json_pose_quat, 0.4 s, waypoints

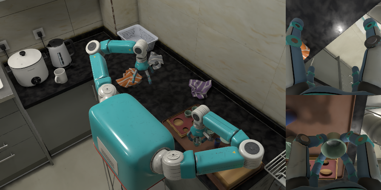R 338 -152 101, -1 0 -100, -64 77 1, 39, tips 0 -26 123, 26 0 123, 0 27 122, -26 0 123. L 339 331 242, 0 1 -100, 0 -100 -1, 126, tips 0 73 123, 73 0 123, 0 -73 123, -73 0 123. Base. Camera -329 -707 1259, 39 61 -69, 81 -59 -7
{"right": {"position": [0.338, -0.152, 0.101], "rotation": [0.002, 0.338, -0.941, -0.002], "gripper": 0.039, "thumb": [0.000, -0.026, 0.123], "index": [0.026, 0.000, 0.123], "middle": [0.000, 0.027, 0.122], "ring": [-0.026, 0.000, 0.123]}, "left": {"position": [0.339, 0.331, 0.242], "rotation": [0.003, -1.000, 0.000, -0.001], "gripper": 0.126, "thumb": [0.000, 0.073, 0.123], "index": [0.073, 0.000, 0.123], "middle": [0.000, -0.073, 0.123], "ring": [-0.073, 0.000, 0.123]}, "base": [0.000, 0.000, 0.000]}

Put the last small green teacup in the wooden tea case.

{"right": {"position": [0.441, -0.042, 0.103], "rotation": [0.003, 0.338, -0.941, -0.002], "gripper": 0.025, "thumb": [0.000, -0.014, 0.118], "index": [0.008, 0.000, 0.115], "middle": [0.000, 0.011, 0.116], "ring": [-0.008, 0.000, 0.115]}}
